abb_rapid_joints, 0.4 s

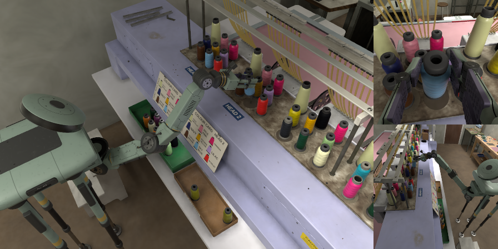R joints 46 118 -50 42 -108 70 7, 935 -255 617, 91 -11 -40, -13 -99 -1, 42. Torso joints 609. Base. Camera 184 -1057 1561, 31 59 -75, 85 -53 -7
MoveAbsJ [46.2,118.1,-50.5,42.0,-107.9,70.5,7.3], vmax, fine, tool0;
g_MoveTo 42.3;
Set_torso [609.4];
Set_base [0.0,0.0,0.0];

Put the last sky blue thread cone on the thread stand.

MoveAbsJ [44.4,118.4,-51.2,39.0,-108.3,69.2,5.8], vmax, fine, tool0;
g_MoveTo 19.7;
Set_base [0.0,-0.1,0.0];
